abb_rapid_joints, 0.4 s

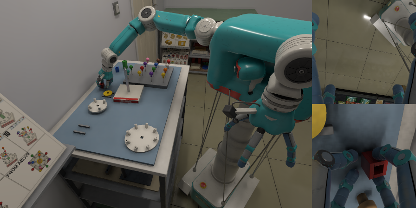R joints 47 94 -82 76 -93 42 -76, 391 -734 880, 21 -32 -93, -24 -93 26, 28, tips 0 -19 123, 23 0 124, 0 22 124, -19 0 123. L joints 97 49 -69 100 -74 96 -16, 429 129 1125, 0 0 -100, 0 -100 0, 126, tips 0 73 123, 73 0 123, 0 -73 123, -73 0 123. Torso joints 481. Base. Camera 771 155 1473, -52 -57 -64, -72 70 -4
T_ROB_R: MoveAbsJ [47.4,94.1,-82.5,75.7,-92.8,41.7,-75.8], vmax, fine, tool0;
T_ROB_R: g_MoveTo 28.4;
T_ROB_R: Set_thumb [0.0,-19.4,123.3];
T_ROB_R: Set_index [23.1,0.0,124.0];
T_ROB_R: Set_middle [0.0,22.4,124.2];
T_ROB_R: Set_ring [-18.5,0.0,123.0];
T_ROB_L: MoveAbsJ [97.4,48.5,-69.3,100.5,-74.3,96.0,-16.2], vmax, fine, tool0;
T_ROB_L: g_MoveTo 126.1;
T_ROB_L: Set_thumb [0.0,72.7,123.1];
T_ROB_L: Set_index [72.8,0.0,123.1];
T_ROB_L: Set_middle [0.0,-72.8,123.1];
T_ROB_L: Set_ring [-72.8,0.0,123.1];
Set_torso [480.7];
Set_base [0.0,0.0,0.0];

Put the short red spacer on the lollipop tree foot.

T_ROB_R: MoveAbsJ [50.1,101.6,-80.3,85.5,-94.1,46.9,-72.8], vmax, fine, tool0;
T_ROB_R: g_MoveTo 14.0;
T_ROB_R: Set_thumb [0.0,-17.6,123.4];
T_ROB_R: Set_index [17.0,0.0,120.0];
T_ROB_R: Set_middle [0.0,19.8,120.0];
T_ROB_R: Set_ring [-18.9,0.0,123.2];
T_ROB_L: MoveAbsJ [97.4,48.5,-69.4,100.4,-74.3,96.0,-16.2], vmax, fine, tool0;
